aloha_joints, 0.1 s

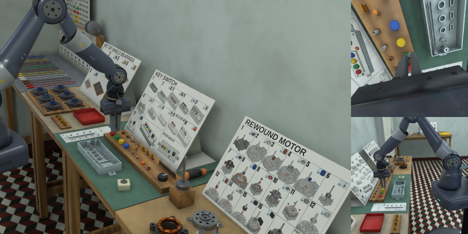R joints 21 44 88 0 48 -95, 493 -165 83, 0 -1 -100, -97 26 -1, 9. Torso joints 512. Base. Camera -453 -1259 747, 71 59 -38, 66 -75 8
[0.362, 0.760, 1.532, -0.005, 0.843, -1.664, 0.08, 0.512, 0.000, 0.000, 0.000]

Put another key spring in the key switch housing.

[0.399, 0.671, 1.706, -0.006, 0.761, -1.700, 0.06, 0.512, 0.000, 0.000, 0.000]
